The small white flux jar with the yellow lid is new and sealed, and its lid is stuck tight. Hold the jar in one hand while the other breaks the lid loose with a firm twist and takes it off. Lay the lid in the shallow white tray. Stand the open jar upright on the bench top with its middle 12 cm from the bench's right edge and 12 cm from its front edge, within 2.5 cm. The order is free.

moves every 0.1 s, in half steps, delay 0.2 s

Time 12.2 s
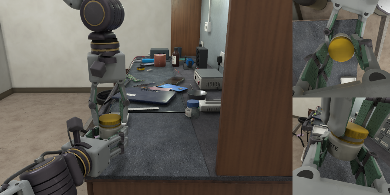C518 R477570392533509594594500467053e400558255 L476554390500600500404500472052e398436411

L496494499500462500500e503504503
hold
hold
L498496498502500500500
hold
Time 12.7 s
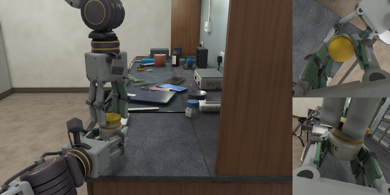C518 R477571392533509594594500467053e400558255 L476554390500600499427499431052e398436412

hold
L497486505e495512521
L496478516500506498500e484520542
L496476538498532500500
L493480558500560500500
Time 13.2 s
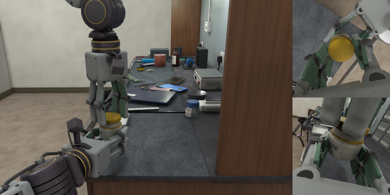C518 R477571392533509594594500467053e400558255 L476553390499600500427500431052e398436413

L494486572500572500500
L492492582500572500500
L492496588502568500500e474542552
L492500588502568500500e476540544
L493502587502566500500e479542540
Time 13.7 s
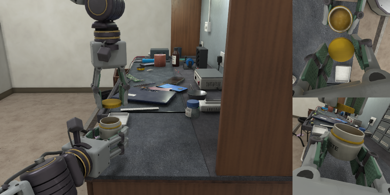C518 R477571392533509594594500467053e400558255 L475549404500600499405500469052e388445430

L491506584502566500500e479546538
L492508582502564500500e482546535
L492510582500564500500e487544530
L493518578500564500500
L493528576502564500500
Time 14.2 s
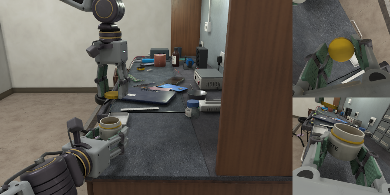C518 R477571392533509594594500467053e400558255 L474551431500600500407500538052e380457442

L492536570502564498500
L493554558500568498500
L493574541500570500500e513554513
L494580527502574500500e516560512
L497570512502576498500e507568514
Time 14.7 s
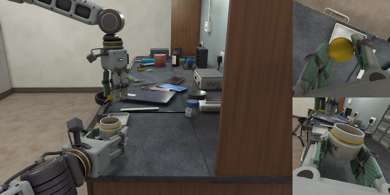C518 R477571392533509594594500467053e400558255 L473561451500600499447501585052e377471449

L495556503500570498500e504552509
L496538499500542498500e508526502
L497522497e511512498
L495512497
L497504497500500500511
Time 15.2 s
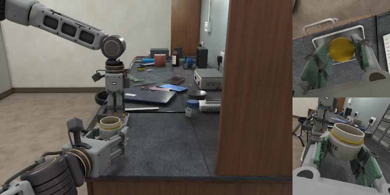C518 R477571392533509594594500467053e400558255 L473579455500600500505500600052e378485452

hold
hold
hold
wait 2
L496480499
L497460497
